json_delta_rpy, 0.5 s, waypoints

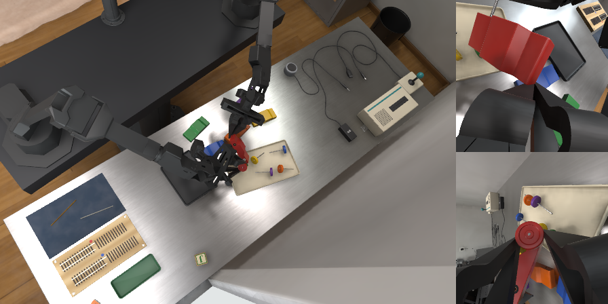R 561 -60 101, 33 78 -54, 19 -61 -77, 29. L 459 -6 83, 20 -66 -73, -80 -53 26, 0. Camera 662 -415 1057, -15 34 -93, 67 73 16

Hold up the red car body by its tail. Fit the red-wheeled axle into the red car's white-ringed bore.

{"right": {"position": {"x": 2.5, "y": 23.6, "z": 31.0}, "rotation": {"roll": 15.5, "pitch": 6.6, "yaw": 0.6}, "grip": 0.37}, "left": {"position": {"x": 0.2, "y": 0.0, "z": 0.2}, "rotation": {"roll": -0.1, "pitch": 0.0, "yaw": 0.1}}}
